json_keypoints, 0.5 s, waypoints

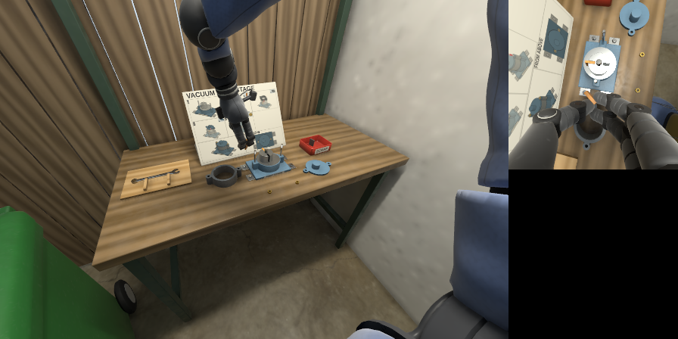R 682 -104 152, 15 -22 -96, -96 -28 -8, 0, tips 0 -9 176, 15 9 178, -15 5 176. Base. Head -13 39. Camera 139 -21 473, 76 -17 -63, -22 -98 0
{"arm": {"points": [664.5, -77.6, 268.0, 691.8, -101.1, 153.1, 672.6, -106.6, 151.4], "thumb": [0.0, -9.4, 175.6], "index": [15.2, 9.1, 178.1], "middle": [-15.2, 4.9, 175.8]}, "base": [0.0, 0.0, 0.000], "head": [-0.223, 0.680]}

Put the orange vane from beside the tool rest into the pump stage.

{"arm": {"points": [619.5, -172.1, 240.0, 652.2, -186.1, 125.0, 635.7, -197.3, 123.4], "thumb": [0.0, -2.1, 171.9], "index": [15.2, 0.9, 174.8], "middle": [-15.2, 4.2, 174.6]}, "base": [0.1, 0.0, 0.000]}
